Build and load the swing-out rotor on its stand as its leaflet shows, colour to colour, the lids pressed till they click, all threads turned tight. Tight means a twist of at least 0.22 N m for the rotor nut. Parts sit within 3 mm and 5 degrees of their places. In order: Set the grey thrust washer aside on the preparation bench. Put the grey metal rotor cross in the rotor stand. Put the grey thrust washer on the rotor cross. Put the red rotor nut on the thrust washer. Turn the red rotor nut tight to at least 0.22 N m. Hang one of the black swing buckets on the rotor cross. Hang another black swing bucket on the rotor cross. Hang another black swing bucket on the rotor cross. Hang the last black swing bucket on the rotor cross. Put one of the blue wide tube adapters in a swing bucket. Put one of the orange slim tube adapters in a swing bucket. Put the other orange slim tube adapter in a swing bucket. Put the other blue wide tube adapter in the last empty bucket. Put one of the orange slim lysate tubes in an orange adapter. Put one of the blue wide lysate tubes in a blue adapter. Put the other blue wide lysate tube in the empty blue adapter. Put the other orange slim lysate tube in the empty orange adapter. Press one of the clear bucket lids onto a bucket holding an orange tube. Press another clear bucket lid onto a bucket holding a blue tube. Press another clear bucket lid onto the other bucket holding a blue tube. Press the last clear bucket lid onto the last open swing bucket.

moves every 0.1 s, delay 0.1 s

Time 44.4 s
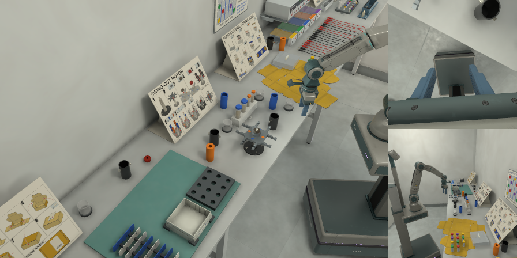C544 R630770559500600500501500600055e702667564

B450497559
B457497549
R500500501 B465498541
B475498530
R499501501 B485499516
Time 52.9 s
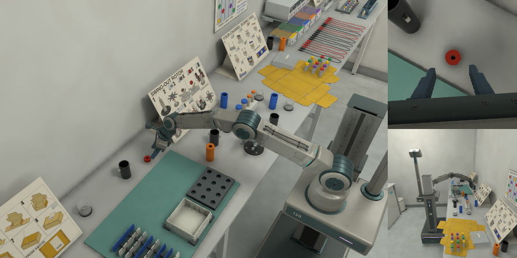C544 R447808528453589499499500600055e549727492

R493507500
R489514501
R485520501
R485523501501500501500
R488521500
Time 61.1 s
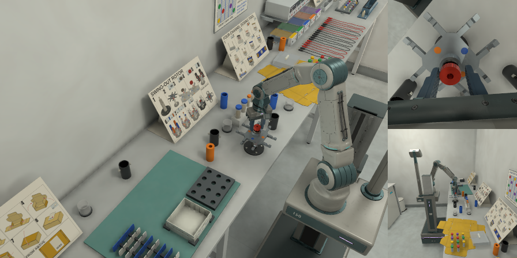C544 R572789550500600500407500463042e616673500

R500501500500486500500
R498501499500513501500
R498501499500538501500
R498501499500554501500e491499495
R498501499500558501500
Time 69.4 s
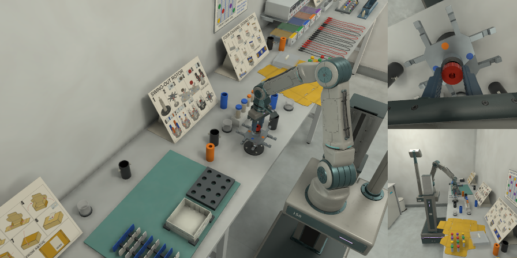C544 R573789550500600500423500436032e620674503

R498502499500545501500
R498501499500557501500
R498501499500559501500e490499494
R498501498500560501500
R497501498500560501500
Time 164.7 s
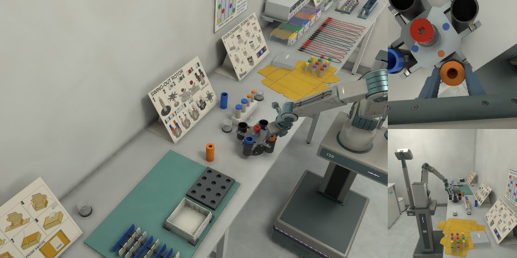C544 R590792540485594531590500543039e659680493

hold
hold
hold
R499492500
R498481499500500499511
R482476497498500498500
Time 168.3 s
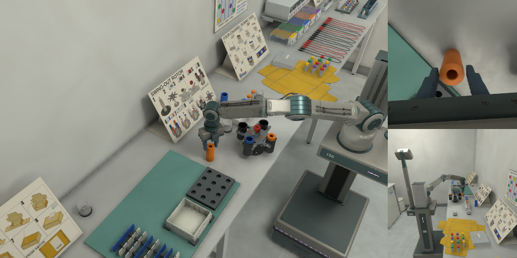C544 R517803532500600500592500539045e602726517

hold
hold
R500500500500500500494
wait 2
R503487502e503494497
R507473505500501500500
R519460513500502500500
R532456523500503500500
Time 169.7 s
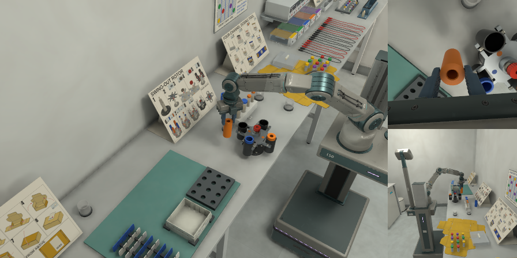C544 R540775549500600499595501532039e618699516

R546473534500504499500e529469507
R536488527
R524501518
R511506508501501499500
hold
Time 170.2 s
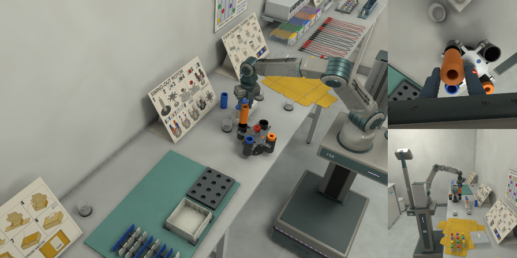C544 R558767562500600499596500528039e630685520

hold
hold
R499505498
R498511496501500501500
R498513496
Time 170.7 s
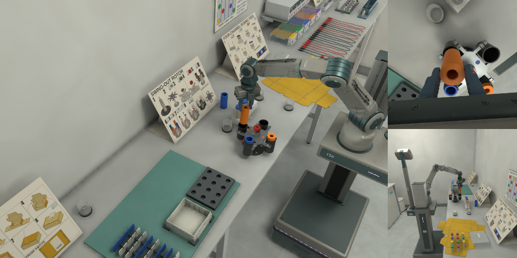C544 R558769562501600500596499527039e630685519

R499511497
R500511499
R500514500
R500522500
R500529500
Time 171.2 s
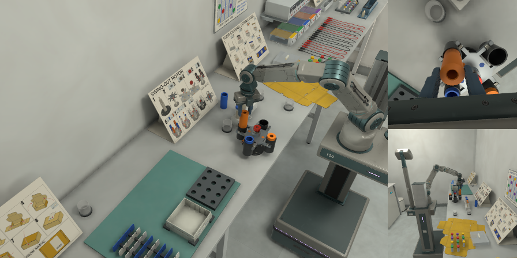C544 R558776561500600501596500527039e629687518

R500532500
R500530500
R500524500
R500518500
R500511500
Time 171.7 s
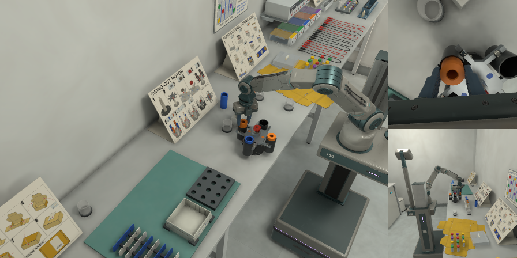C544 R558791561500600501596500527039e624692518

R500506500
hold
R500501500
hold
hold
R500500500
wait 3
R500500500500500500513
hold
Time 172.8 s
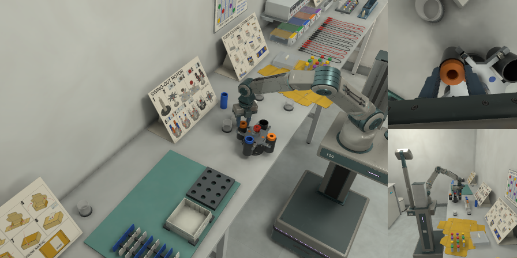C544 R558793561500600501596500527039e622693518

hold
hold
R500496501
R499486504
R496479515500500500511
R491481537500499500500
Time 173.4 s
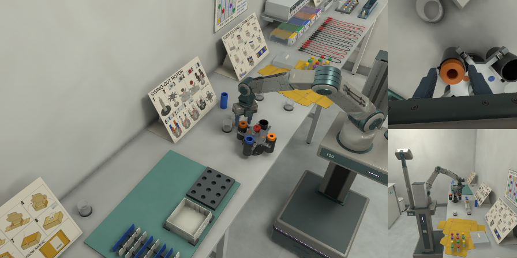C544 R557791562500600501596500527052e623692518

R486488556
R483493564500499499500
R483496564500498500500
R484497564500498500500
R484498564
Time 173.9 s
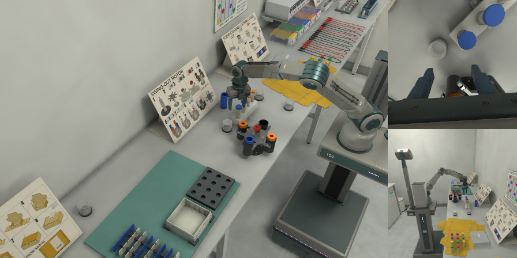C544 R551784585501600501596499528063e615698535

R484499564500498500500
R483502563
R484506562
R485510555500499501500
R490515538
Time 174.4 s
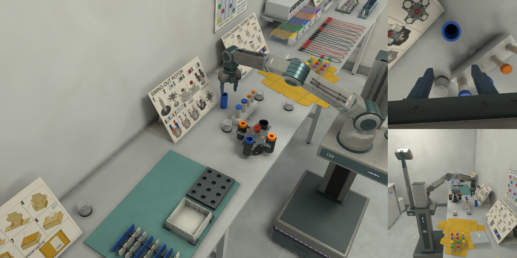C544 R541785621501600500595499531063e606716563

R494515521500499501500
R497508507
hold
hold
hold
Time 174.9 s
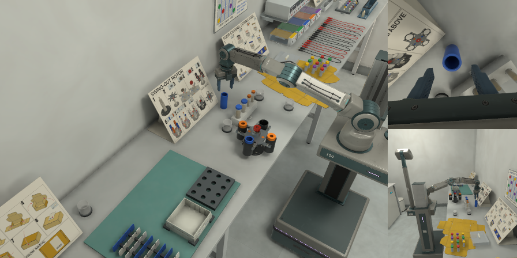C544 R538790632500600500595500532063e606727576

R499500500
hold
R500506500
R500513500
R499520500
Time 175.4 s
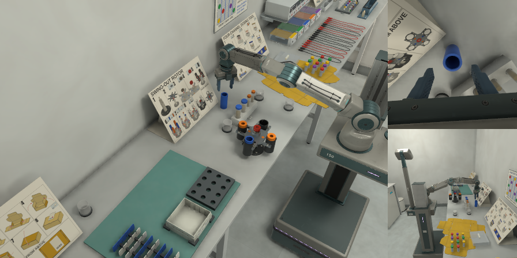C544 R538790632500600500595500532063e606727576

R499522500
R500521500
R500517500
R500511500
R500506500
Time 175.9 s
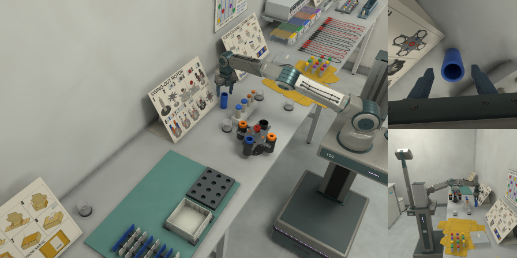C544 R538801632500600500595500532063e604731575

R500502499
R500501499
hold
R500500500500500500471
hold
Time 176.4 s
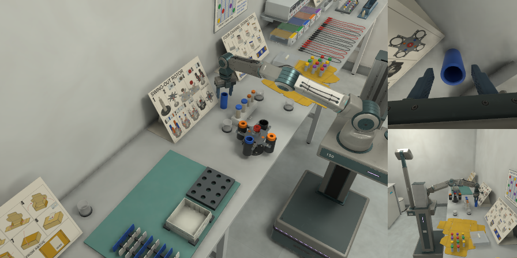C544 R538803632500600500595500532063e604732575

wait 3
R500499500500500500494
hold
hold
R501500500
hold
hold
R500487499
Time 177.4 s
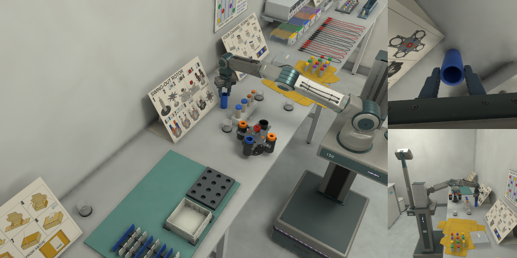C544 R538803632500600500595500532039e604732575

R501472499
R503454496e504481494
R507445491500501499500
R512441481
R519445473500501500500
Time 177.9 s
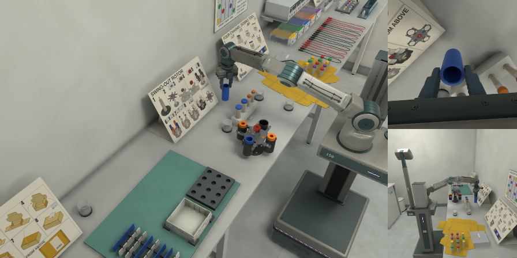C544 R539786630500600500595500532039e606724573

R526455463500501500500
R531466456500502500500
R534478451
R536486449
R537494447499501499500
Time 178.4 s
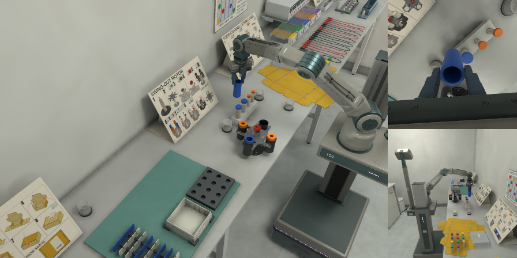C544 R553765611499600500595501530039e616697550

R537497447499502499500e536466457
R537499447
R537500446500501499500
R537501447500501499500
R534503450
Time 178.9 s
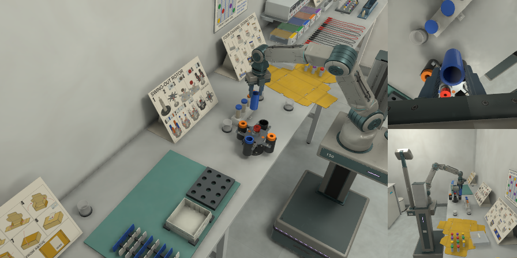C544 R574764581500600500596500528039e636679530

R526507462500501500500
R517509475
R508506488
hold
hold
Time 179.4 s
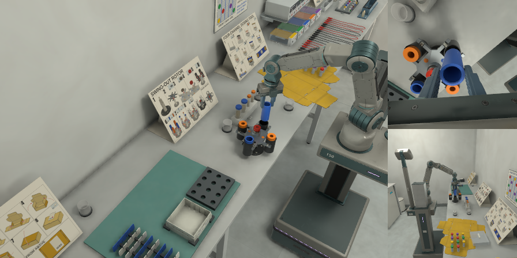C544 R584767566500600500596500527039e652671524

hold
R500500500
R500501500
R500506499
R500511498501500501500
R500512499
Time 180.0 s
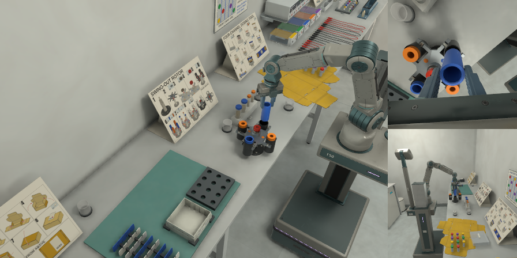C544 R584768566500600500596500527039e651671524

R501511499501500501500
R500512500
R500515499
R500523500
R500530500
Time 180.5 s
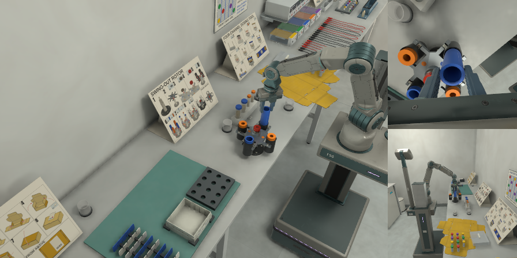C544 R584774566499600501596501527039e649672523

R499533500
R500531500
R500525500
R500518500
R500511500
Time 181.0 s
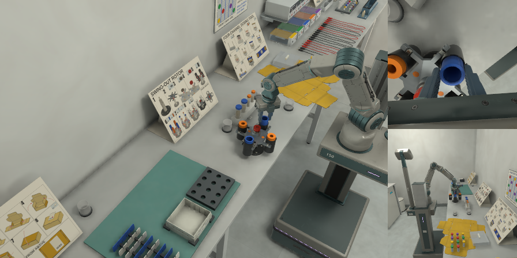C544 R584789566499600501596501527039e640677522

R500506500
R500503500
hold
hold
R500500500
hold
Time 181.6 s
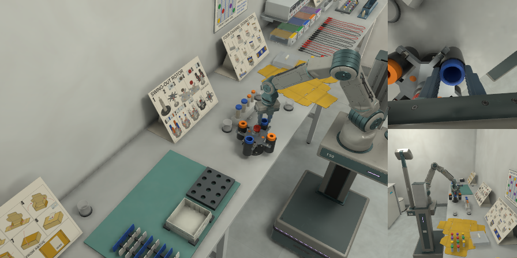C544 R584793566499600501596501527039e638679522

hold
hold
R500500500500500500512
hold
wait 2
R500496501
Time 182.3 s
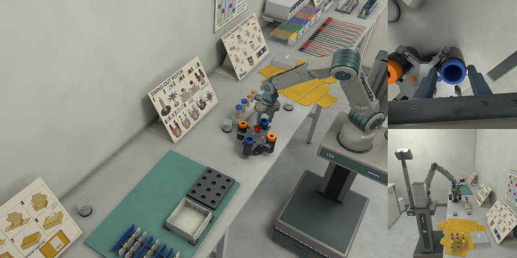C544 R584793566499600501596501527051e638679522

R499486502
R497479512500501500487
R493481532500505500500
R489487551500509500500
R486491560499511500500
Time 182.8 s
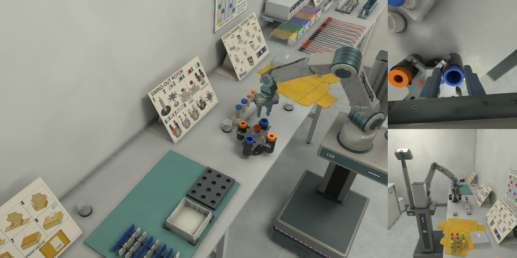C544 R582786575499600501597501522038e639678525

R486493561499512500500
R487495561500512500500
R487497560500512499500
R487499559500511500500
R488502553500509500500
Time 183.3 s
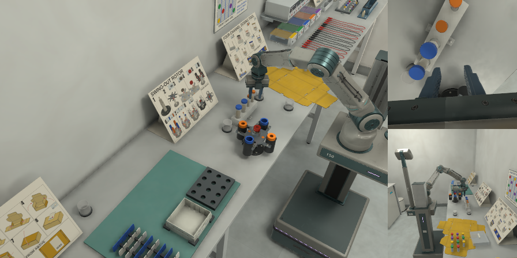C544 R575783606500600500600500501038e624687540

R491506539500506500500
R494507523500504500500
hold
R500501502
hold
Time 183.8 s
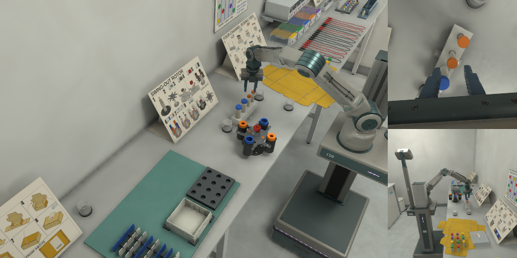C544 R571785621500600499600500493038e616696552

hold
R500507500
R500514500
R500520500
R500522500
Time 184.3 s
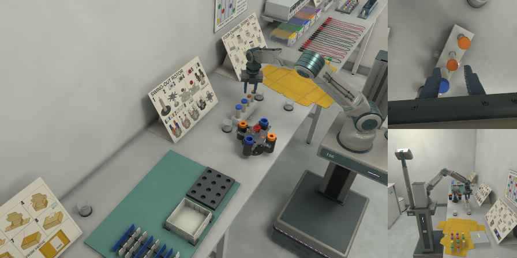C544 R571789621500600499600500493038e616697552

R500520499
R500515500
R500510500
R500506500
hold
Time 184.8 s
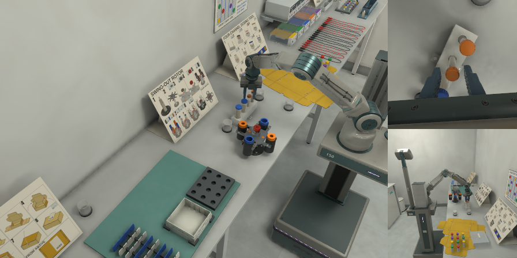C544 R571797620500600499600500493038e613701553

hold
R501500500501500500478
hold
hold
hold
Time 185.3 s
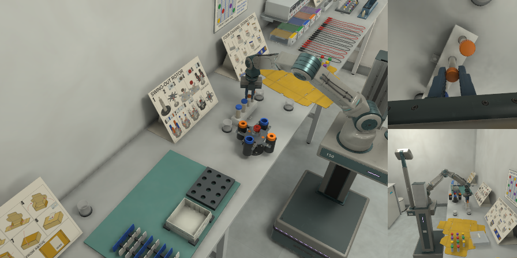C544 R571797620500600500600500493020e613701553

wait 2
R500485500
R500470499e507489494
R501458496e511484491
R503457488500499500500e515480487
R506461469500498500500e522473474
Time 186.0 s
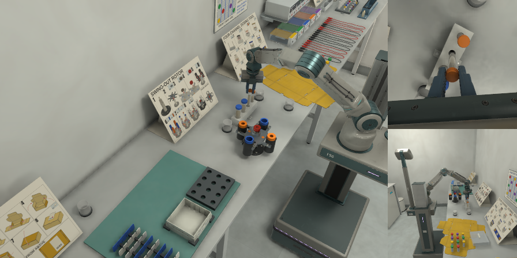C544 R572785619500600500600500493020e616697551

R509467447499496500500e528469462
R507471435499495500500
R501474433500494499500
R490475435500494499500
R480476436499494499500
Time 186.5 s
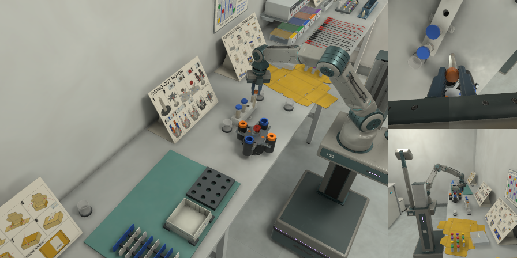C544 R574769591500600500600500501020e630682533

R470479439499495500500
R464482445500495500500
R468490456500496500500
R476498470
R487501486
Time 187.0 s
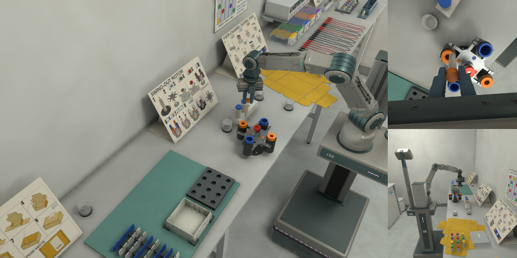C544 R559760564501600500600499510020e634682522

hold
hold
hold
hold
hold
hold
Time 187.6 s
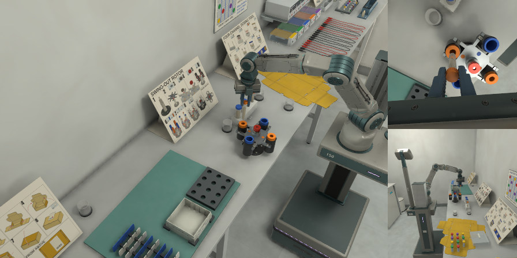C544 R557760562500600500600500509020e632683521

R500500501
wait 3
R501505499
R501509498
R501512498
R501512499
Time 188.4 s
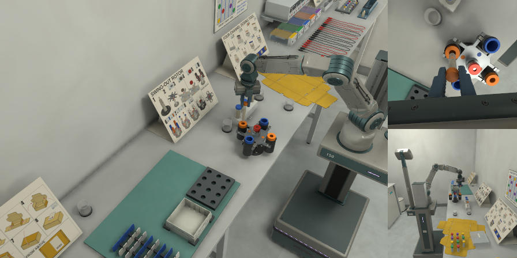C544 R557763561500600500600500509020e632683520

R500514499
R500517499
R500524500
R500530500
R500533501
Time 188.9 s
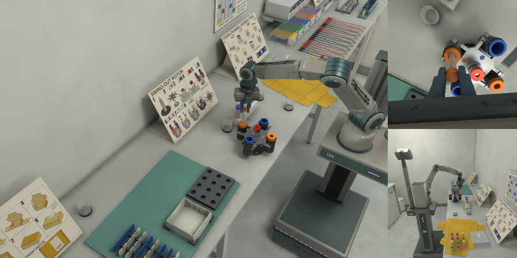C544 R558773561500600500600500509020e630685520

R500533501
R500528500e490511496
R500521500
R500512500
R500506501
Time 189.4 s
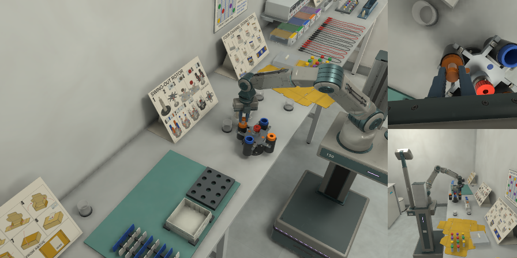C544 R558787561501600500600499509020e625691518

R500503500
hold
hold
R500501500500499500512
hold
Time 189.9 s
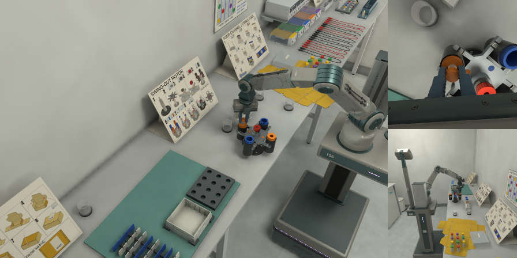C544 R558788561500600500600500509020e624691518

hold
hold
R500491500
R500477501
R499473516500502500523
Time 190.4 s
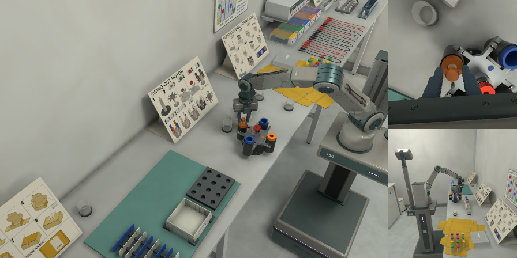C544 R558786561501600500599500510032e624691518

R498482542500505500500
R496496564500508500500
R495505573500509500500
R497510563500508500500
R498514546500505500500
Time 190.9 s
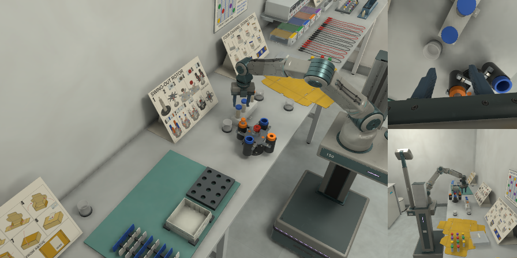C544 R556781587500600500600500499055e619693530

R499513526500503501500
R499507511
hold
hold
hold
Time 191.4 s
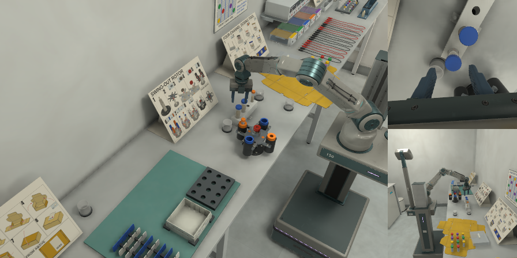C544 R555785597500600500600500495055e614698539

hold
hold
R500500499
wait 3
R501506500
R501514500
R501521500
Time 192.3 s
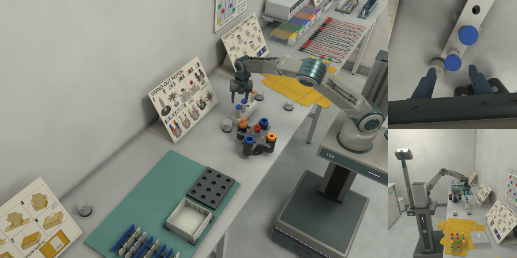C544 R555786597500600500600500495055e614698539

R501522500
R501519500
R500515500
R500510500
R500505500
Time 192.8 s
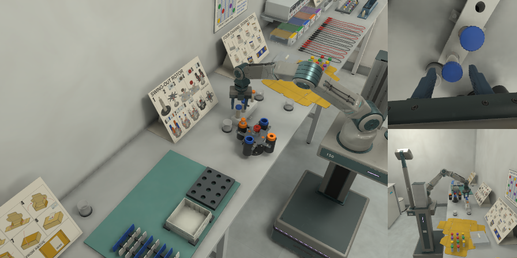C544 R555796597500600500600500495055e612702539

R500502500
hold
R500500501500500500474
Re498502497
hold
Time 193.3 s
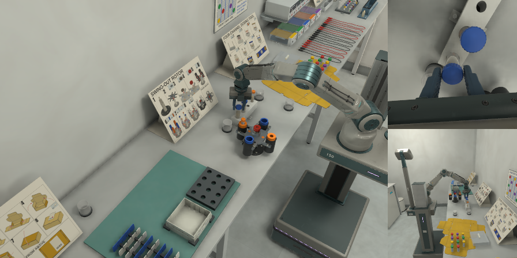C544 R555797597500600500600500495032e611702539

R500500499
hold
hold
R500486500
R500471499
R502459498
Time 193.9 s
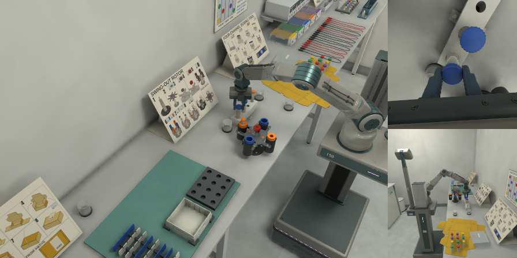C544 R555796597500600500600500495032e611702538

R506455494
R517455482
R530456469500501499500
R538459459
R541462457500501500500
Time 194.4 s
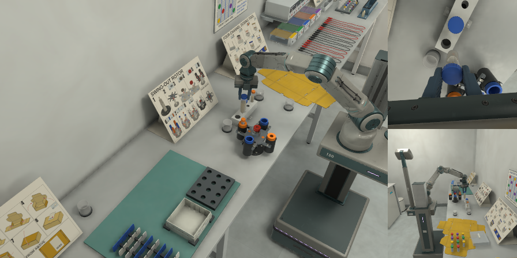C544 R562773590500600500600500495032e623688532

R542467456499502500500
R541472457
R532488466
R521502478
R510507489e509498495
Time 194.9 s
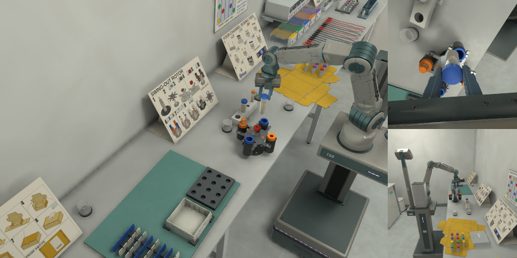C544 R582759569499600499600501493032e651671523

hold
hold
hold
hold
hold
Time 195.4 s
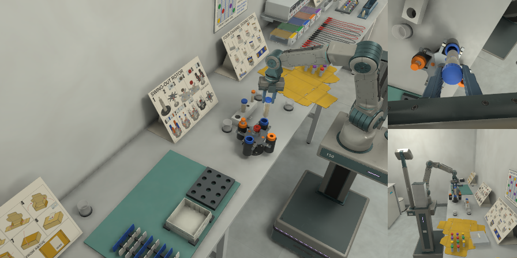C544 R585760566500600499600500493032e654670522

R500505500
R500509500
R500512499
R499512499
R500514500
R500517500
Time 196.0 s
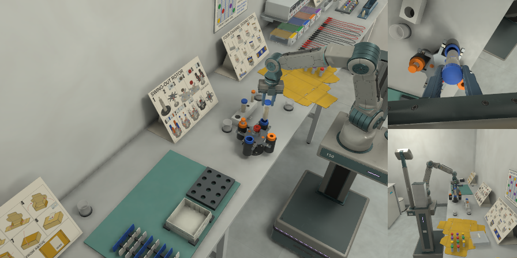C544 R585765566500600499600500493032e652671521

R500523500500500501500
R499530500
R500533500
R500533500
R500527500
